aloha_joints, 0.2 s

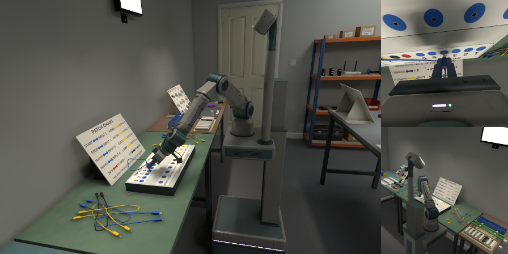R joints -68 50 -11 86 -58 35 109, 507 514 82, 70 2 -71, -1 100 2, 11. Torso joints 519. Base. Camera 34 1477 639, 24 -92 -32, -97 -24 -5
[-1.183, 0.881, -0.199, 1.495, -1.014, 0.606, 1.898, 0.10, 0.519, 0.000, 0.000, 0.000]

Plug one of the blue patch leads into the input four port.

[-1.178, 0.885, -0.186, 1.490, -1.000, 0.619, 1.882, 0.06, 0.519, 0.000, 0.000, 0.000]
